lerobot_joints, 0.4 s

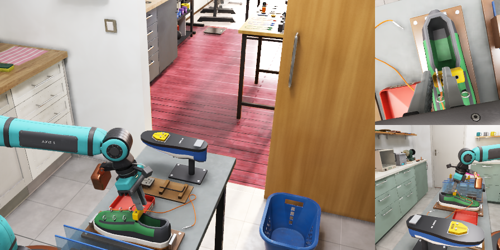R joints -28 -15 112 -6 67 -161, 513 217 992, 29 5 -96, 18 -98 0, 16. Camera 1139 -560 1851, -44 75 -50, 86 50 0
{"j1.pos": -28.0, "j2.pos": -15.3, "j3.pos": 111.9, "j4.pos": -5.7, "j5.pos": 67.0, "j6.pos": -161.0, "grip.pos": 14}

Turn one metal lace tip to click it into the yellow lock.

{"j1.pos": -29.7, "j2.pos": -19.0, "j3.pos": 115.6, "j4.pos": -8.5, "j5.pos": 61.9, "j6.pos": -158.0, "grip.pos": 14}
